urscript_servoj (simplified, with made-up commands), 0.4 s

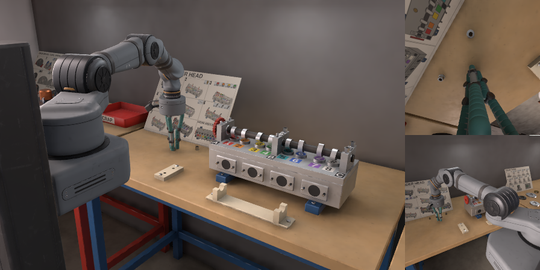R joints -41 24 77 46 -18 66 9, 660 253 838, 1 1 -100, -17 -99 -1, 12. Torso joints 822. Base. Camera -322 -613 1359, 76 56 -34, 59 -80 0
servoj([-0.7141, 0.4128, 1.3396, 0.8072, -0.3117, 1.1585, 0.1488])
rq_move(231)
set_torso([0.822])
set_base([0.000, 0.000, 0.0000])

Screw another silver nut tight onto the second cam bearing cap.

servoj([-0.7188, 0.4195, 1.3140, 0.8269, -0.3175, 1.1661, 0.1433])
rq_move(241)
